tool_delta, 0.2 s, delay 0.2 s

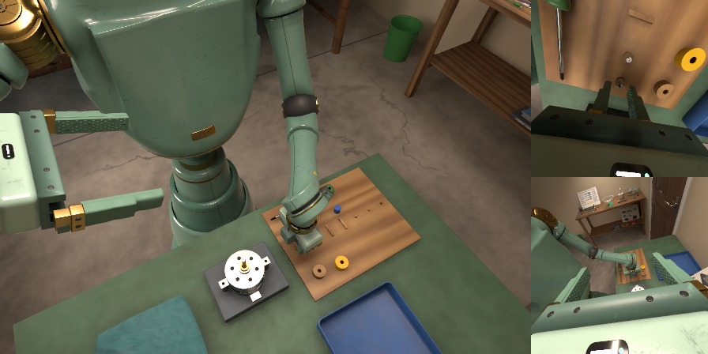R -146 285 226, 79 41 46, 49 3 -87, 110. L 83 780 340, 1 100 1, 53 0 -85, 30. Base. Camera 820, 0 82 57, 100 0 0

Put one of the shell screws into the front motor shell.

R500500500 L500500504500500500500
